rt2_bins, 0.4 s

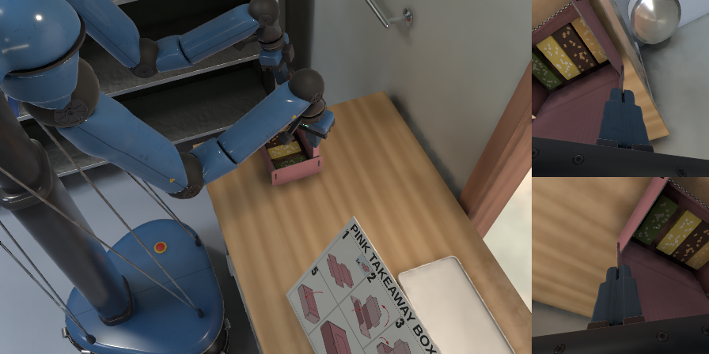R 557 -131 169, 17 9 -98, -61 79 -4, 1. L 562 92 169, 17 -10 -98, 65 76 4, 1. Base. Camera 187 -842 1178, 18 53 -83, 93 -36 -3

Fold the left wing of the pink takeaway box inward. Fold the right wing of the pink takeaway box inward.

0 119 133 126 136 111 73 255 119 124 125 120 112 183 255 128 128 128
